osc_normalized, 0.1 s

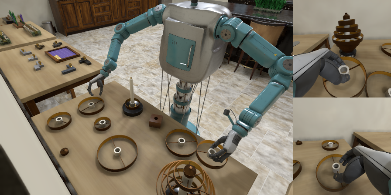R 575 -315 850, 34 43 -83, 79 -62 0, 38, tips 15 20 124, 21 74 125, 4 73 125. L 434 467 872, 29 -49 -82, -86 -51 0, 28, tips 15 -25 124, 21 -68 125, 4 -69 125. Base. Camera 975 598 1542, -55 -57 -61, -73 69 1

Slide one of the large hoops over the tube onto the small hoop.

[0.058, -0.069, -0.027, 0.024, -0.009, -0.070, 0.20, 0.000, 0.000, 0.000, 0.000, 0.000, 0.000, 0.000, 0.000, 0.000, -0.003, -0.131, 0.052, 0.000, 0.000, 0.000, 0.72, 0.000, 0.000, 0.000, 0.000, 0.000, 0.000, 0.000, 0.000, 0.000, 0.000, 0.000, 0.000]
